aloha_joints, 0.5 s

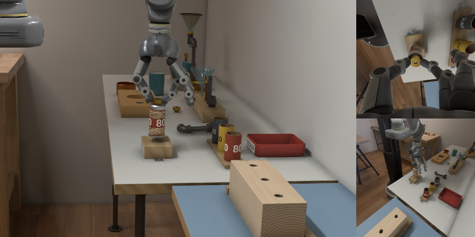R joints 58 39 30 115 -44 40 5, 466 -262 991, 0 0 -100, 94 -35 0, 23, tips 0 -24 175, 30 94 176, 0 22 178, -30 94 176. Torso joints 905. Camera 56 -1859 1330, 28 93 -24, 96 -28 3
[1.011, 0.672, 0.521, 2.014, -0.760, 0.700, 0.081, 0.15, 0.000, -0.024, 0.175, 0.030, 0.094, 0.176, 0.000, 0.022, 0.178, -0.030, 0.094, 0.176, 0.905]

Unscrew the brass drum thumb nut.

[1.163, 0.741, 0.712, 2.016, -0.986, 0.787, -0.848, 0.06, 0.000, -0.007, 0.168, 0.030, 0.094, 0.176, 0.000, -0.006, 0.165, -0.030, 0.094, 0.176, 0.906]
